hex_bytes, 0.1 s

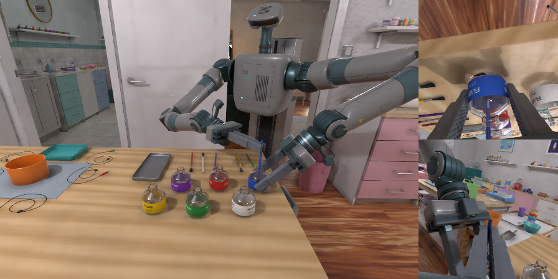R 153 257 570, 69 7 -72, -72 -7 -69, 5. L 153 363 556, -71 71 1, -1 0 -100, 60. Camera 1168, 1 38 92, 100 -1 0

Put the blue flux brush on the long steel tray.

862809803800800800F768067FC7FA80080080094C
